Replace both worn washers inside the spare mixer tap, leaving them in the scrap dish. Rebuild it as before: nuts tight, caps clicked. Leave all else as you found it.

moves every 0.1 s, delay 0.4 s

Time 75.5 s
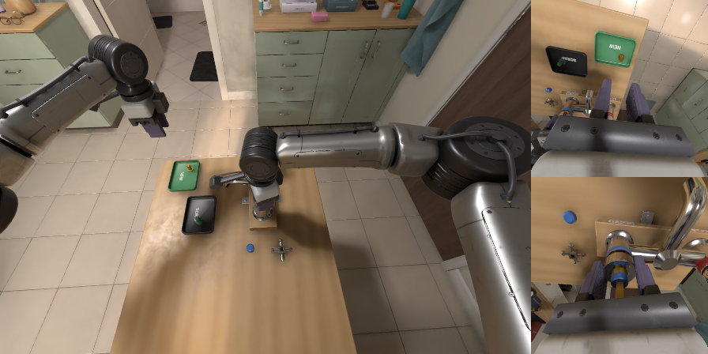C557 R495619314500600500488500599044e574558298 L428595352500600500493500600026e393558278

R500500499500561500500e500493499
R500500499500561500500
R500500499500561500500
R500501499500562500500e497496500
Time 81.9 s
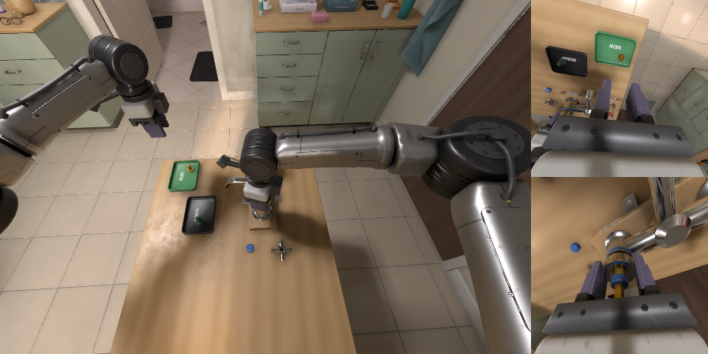C557 R495619314500600500547500588044e574557298 L428595352500600500493500600026e393558278

R500500499500561500500e497494500
R500500499500561500500
R500500499500562500500e498492499
R499500499500562500500
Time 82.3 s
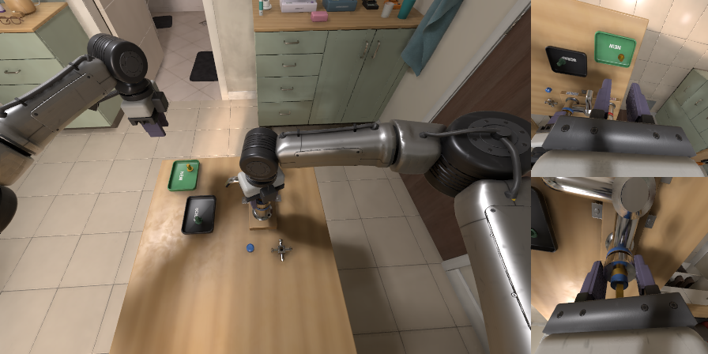C557 R495619314500600500598500521044e573555297 L428594352500600500493500600026e393558278

R499500499500557500510
R499500499500537500507
hold
R499500499500503500500
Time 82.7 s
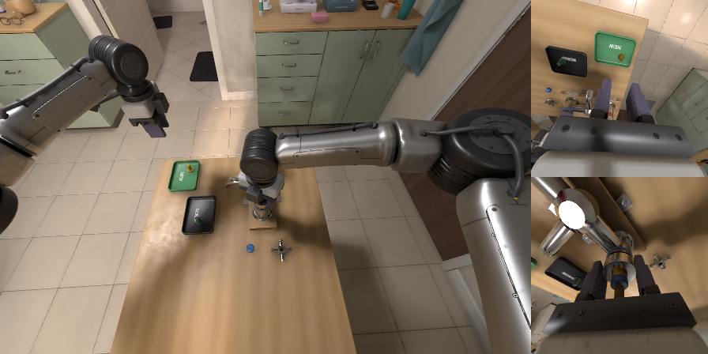C557 R495619314500600500579500438044e573552297 L428595352500600500493500600026e393558278

hold
hold
R501500501500495500500
R501500501500475500500
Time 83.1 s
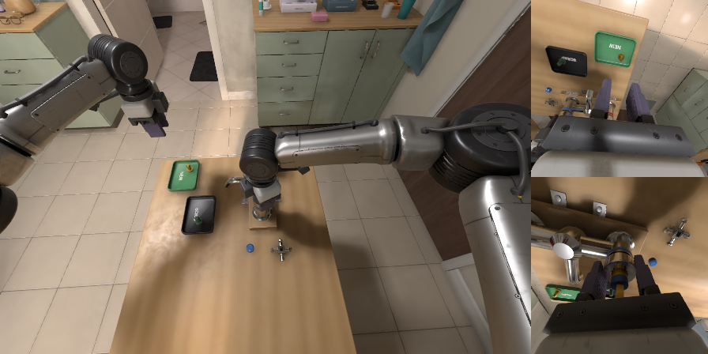C557 R495619314500600500545500411050e572552297 L428594352500600500493500600026e393558278

R500500500500454500500e502502500
R500500500500442500500
R500500500500439499500
R500500500500438499500e502503500
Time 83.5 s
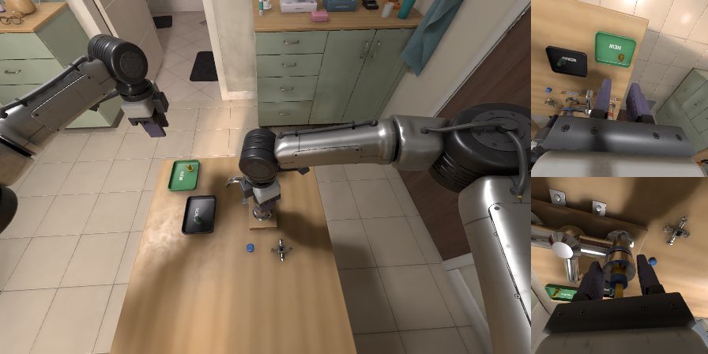C557 R495619314500600500550500413051e573553297 L428594352500600500493500600026e393558278

R500500500500438500500
R500500500500439500500
R500500500499439500500e502503500
R500500500500438500500
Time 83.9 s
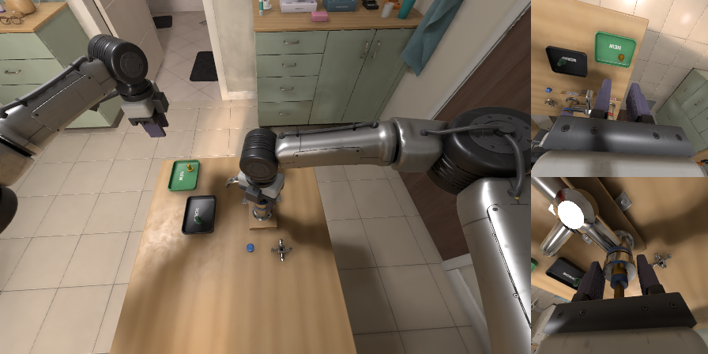C557 R495619314500600500597500476051e573554297 L428594352500600500493500600026e393558278

R500500500500438500500
R500500500500439499500e499505501
R499500500500439499500
R499500500500438500500e500501500
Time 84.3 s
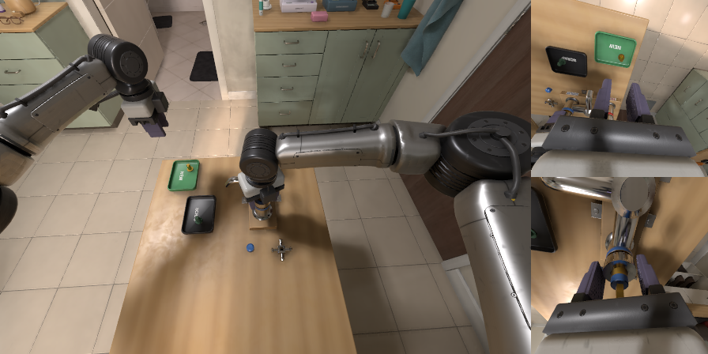C557 R495619314500600500581500559051e574556297 L428594352500600500493500600026e393558278

R500501500500438500500
R501499500500439500500
R500499500500439500500e501501500
R500500500500439500500
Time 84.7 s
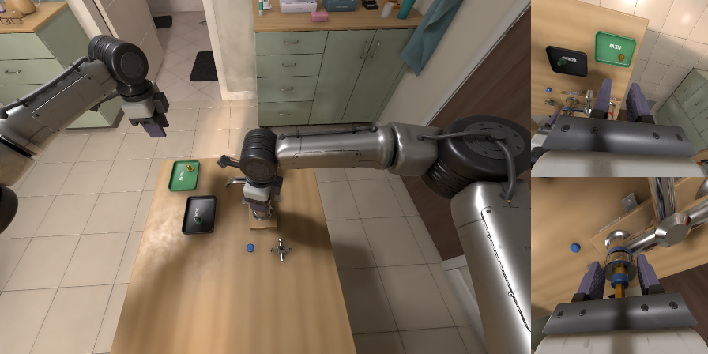C557 R495620314501600500506500600051e574558298 L428595352500600500493500600026e393558278

R500501500500438500500
R500501500500438500500e501502500
R500500500500438500500
R500499500500439500500
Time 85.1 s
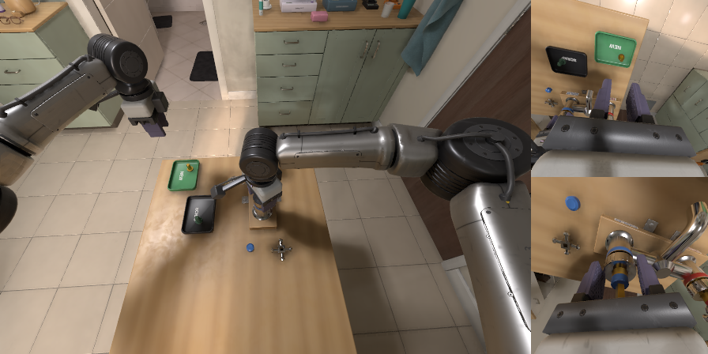C557 R495619314500600500428500569051e574559298 L428594352500600500493500600026e393558278

R500500500500439499500
R500500500500439500500e500501500
R500500500500442500460
R500500500500463500460
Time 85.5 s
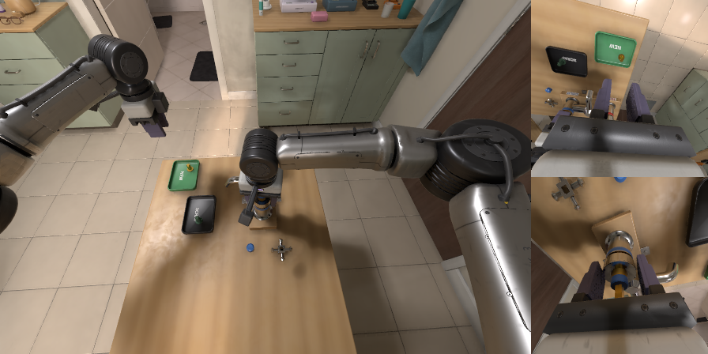C557 R495619314500600500401500488051e575560298 L428595352500600500493500600026e393558278

R500499500500485500460
R500500500
hold
R500500499500500500460
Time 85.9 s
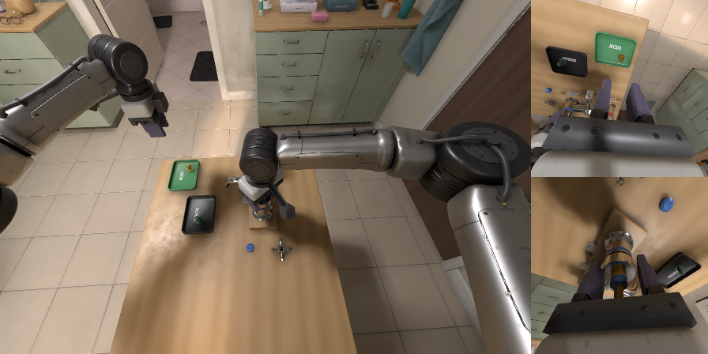C557 R495619314500600500441500419051e575561298 L428594352500600500493500600026e393558278

R500500499500500500490
R500500499500500500490
R500500499500500500490
hold
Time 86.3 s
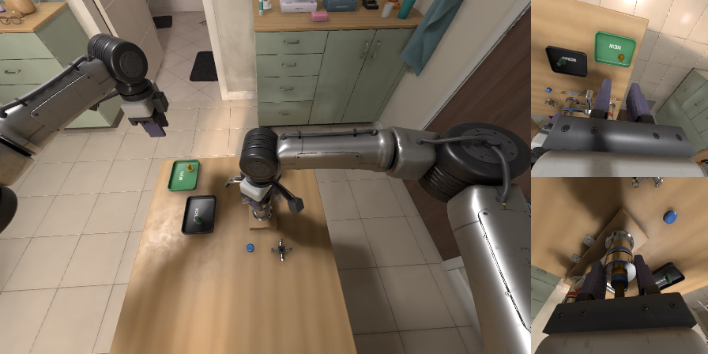C557 R495619314500600500445500416044e575561298 L428594352500600500493500600026e393558278

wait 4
R500500499500525500500
R500501499500550500500e499497500
R500501499500562500500
R500501499500562500500
R500501499500562500500e499497500
R500501499500563500500
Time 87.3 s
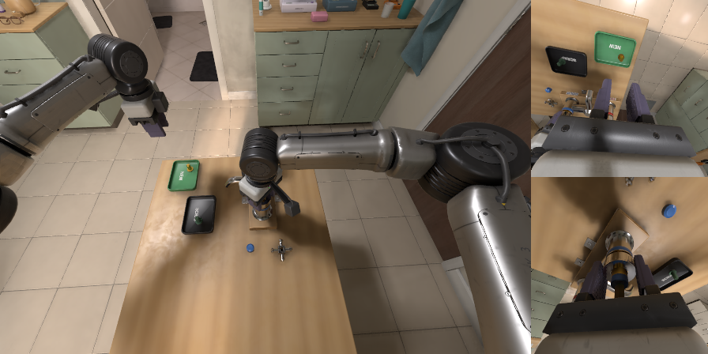C557 R495619314500600500421500439044e575561298 L428594352500600500493500600026e393558278

R500501499500563500500
R500501499500563500500e499498500
R500501499500562500500
R500501499500562500500e498496500
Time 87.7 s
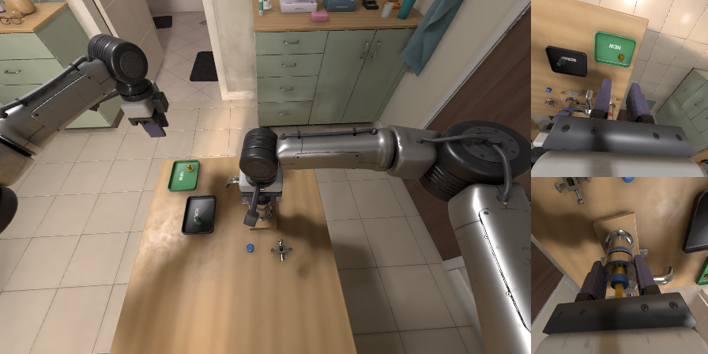C557 R495619314500600500402500522044e574560298 L428594352500600500493500600026e393558278

R500501499500563500500
R500501499500563500500e498496500
R500501499500563500500
R500501500500562500500
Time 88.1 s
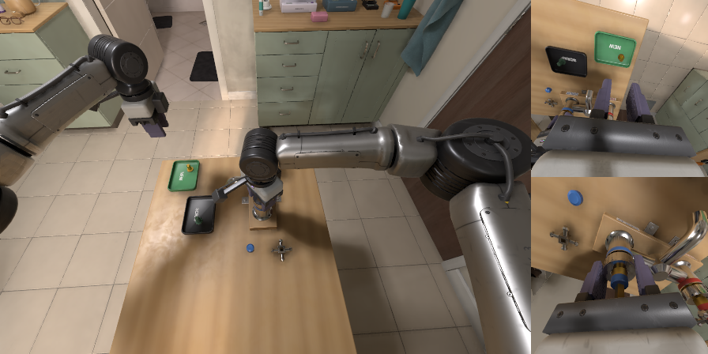C557 R495619314500600500455500590044e574559298 L428594352500600500493500600026e393558278

R500501500500562500500e497495500
R500501500500563500500
R500501500500563500500
R500501500500563499500e497496500
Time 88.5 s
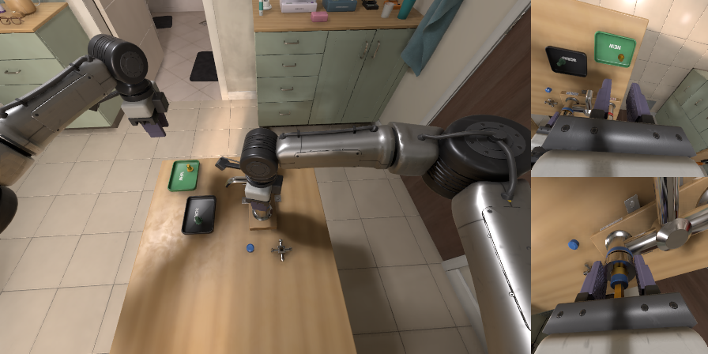C557 R495619314500600500541500591044e574558298 L428594352500600500493500600026e393558278

R500501500500563499500
R500501500500560499500
R500501500500549499500e497496500
R500501500500537499500
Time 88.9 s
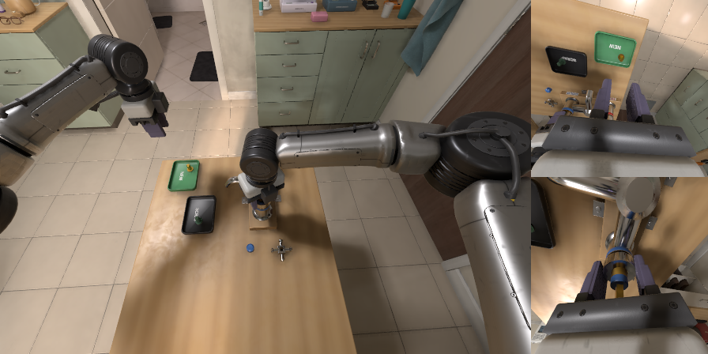C557 R495619314500600500597500525044e574555297 L428594352500600500493500600026e393558278

R500501500500528499500
R500501500500522499500
R500501499500515500500
hold
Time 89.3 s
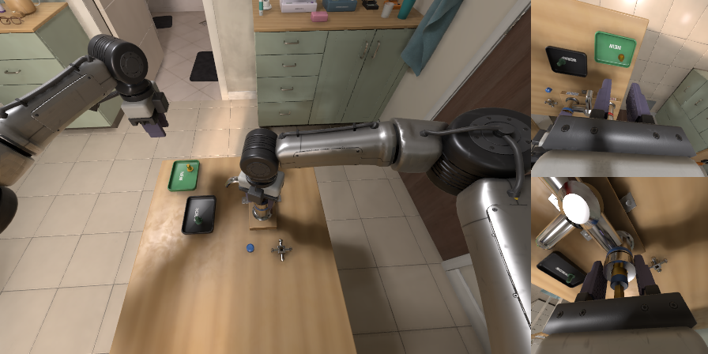C557 R495619314500600500590500457044e573554297 L428594352500600500493500600026e393558278

hold
hold
R500500500500502500510
R500500500500502500509
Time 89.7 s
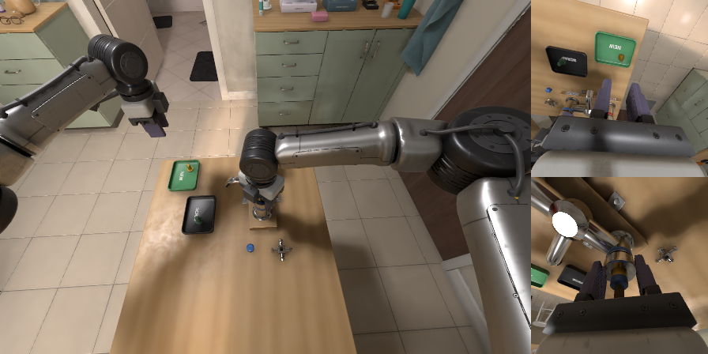C557 R495619313500600500580500441045e573554297 L428594352500600500493500600026e393558278

hold
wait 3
R500493500500499500500
R500480500500495500500
R500469501500491500518
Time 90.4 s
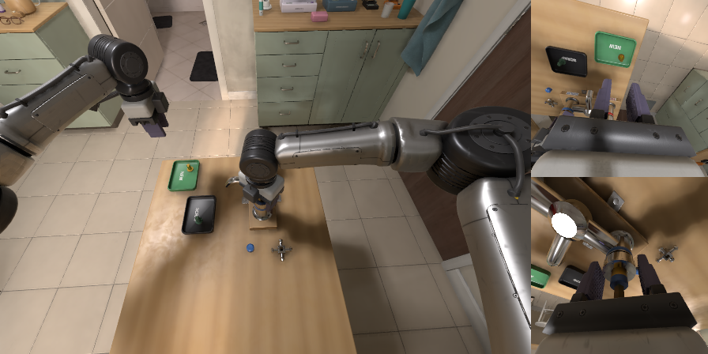C557 R495619313500600500580500440054e573554297 L428594352500600500493500600026e393558278

R500463501500487500500e501479496
R504467491499483500500
R511473475500479500500
R520485458500475500500
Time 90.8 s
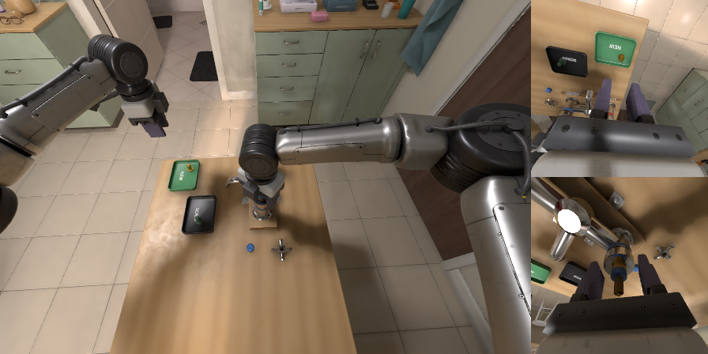C557 R495612314500600500583500445054e574550297 L428594352500600500493500600026e393558278

R526497446500472500500
R526517447499473499500e526505494
R520540458499477499500e516517499
R512557473499484500500
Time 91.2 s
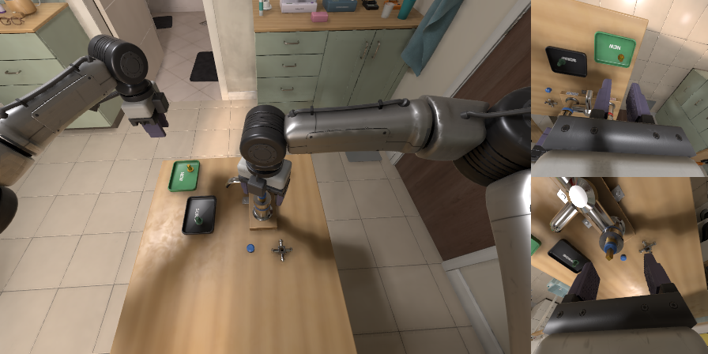C557 R499602305500600500596500471072e580544294 L428595352500600500493500600026e393558278

R505563487500492500500
R502556496500498500500
R500543500
R500526500
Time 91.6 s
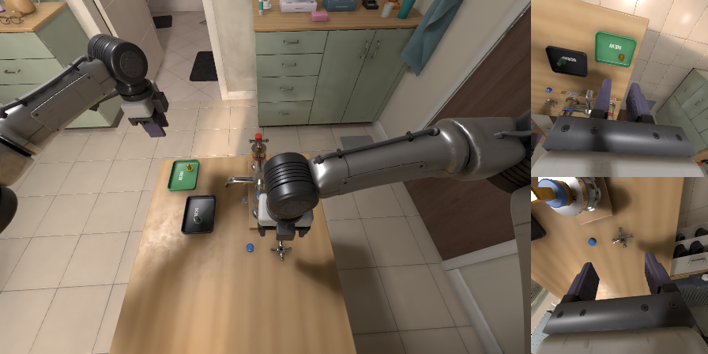C557 R508614287500600500600500503072e587550293 L428594352500600500493500600026e393558278

R500512500
hold
hold
hold
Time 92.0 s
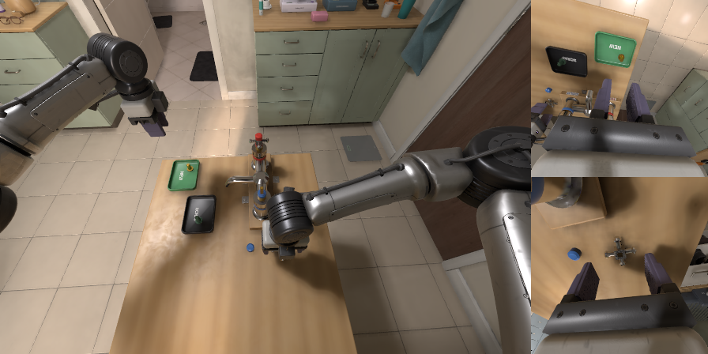C557 R508633286500600500600500505072e586562295 L428594352500600500493500600026e393558278

hold
R500509501
R500519501500499500500
R500522500e497512502
R500518499e497507501
R501510500e497505500
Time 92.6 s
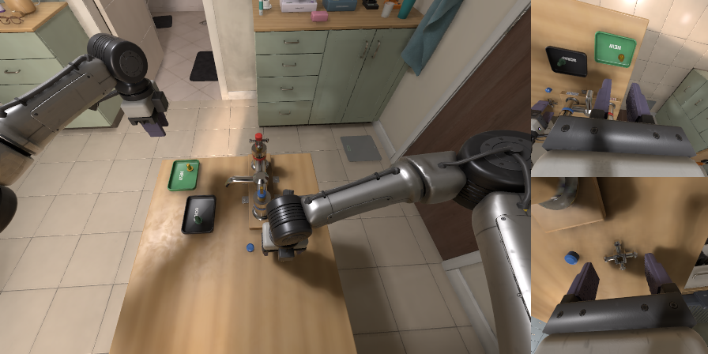C557 R508634286500600500600500505072e585563295 L428594352500600500493500600026e393558278

hold
hold
R500501500500500500460
R500500500500500500460
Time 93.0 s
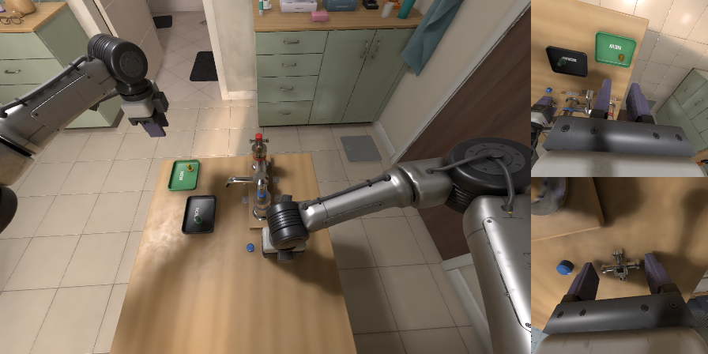C557 R508642286500600500600500506072e584567296 L428594352500600500493500600026e393558278

R500500500500500500460
R500500500500500500460
R500500500500500500460
R500500500500500500490
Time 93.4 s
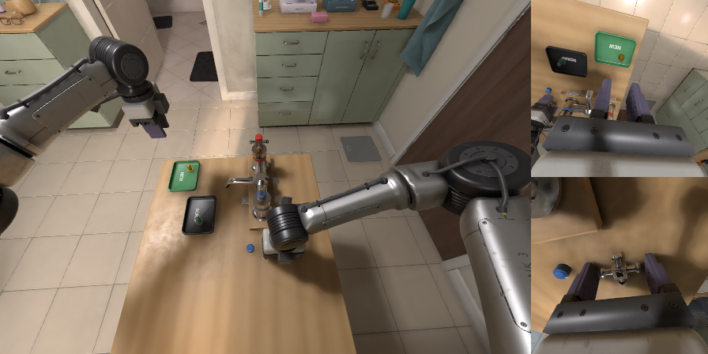C557 R508643286500600500600500506072e584568296 L428595352500600500493500600026e393558278

R500500500500500500490
R500500500500500500490
hold
hold
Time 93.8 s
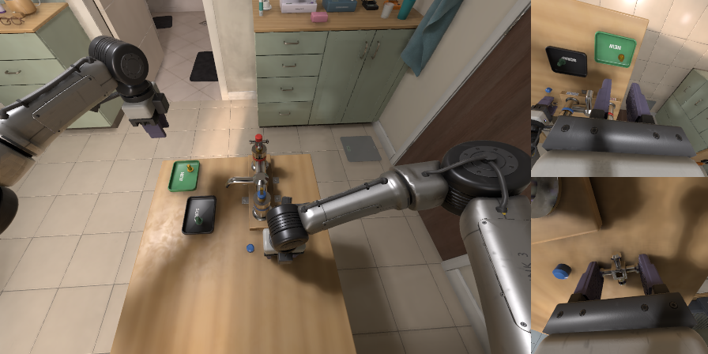C557 R508643286500600500600500506057e584568296 L428595352500600500493500600026e393558278

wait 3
R500486500
R500469500
R500450501
R500440501e507462495
R499432502e507457493
R497432505e505457491
R490442521
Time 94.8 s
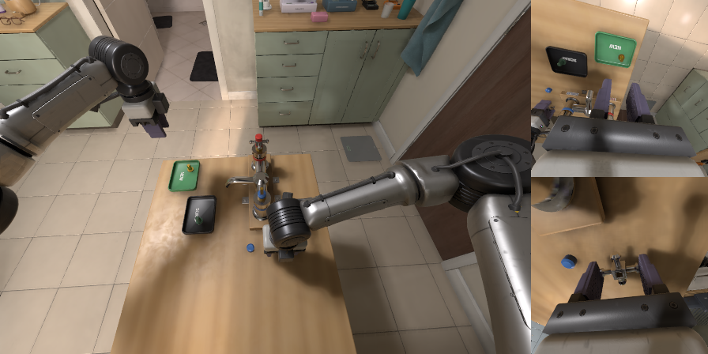C557 R508632286500600500600500506057e586562295 L428595352500600500493500600026e393558278

R481457538
R474477552
R473494554
R479507544
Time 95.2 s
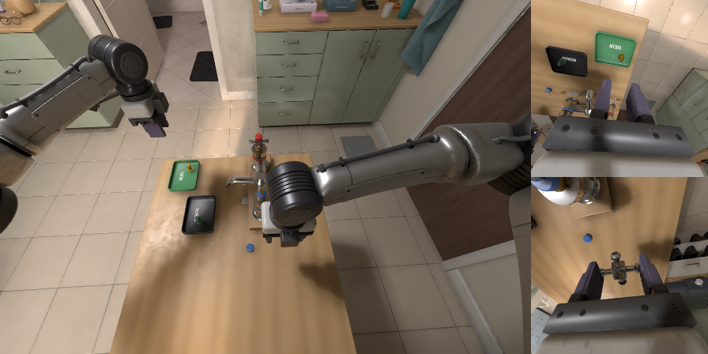C557 R507605290500600500600500506057e587544292 L428594352500600500493500600026e393558278

R487512529e482508506
R494510515e492505503
R498505505e498502501
hold
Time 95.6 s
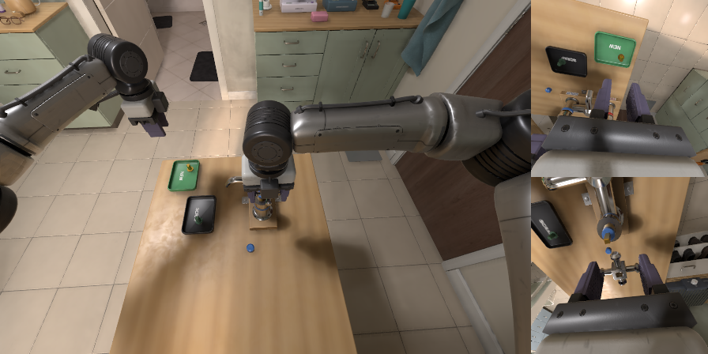C557 R497599310500600499600500506057e577545295 L428594352500600500493500600026e393558278

hold
hold
R500502500
R500503500
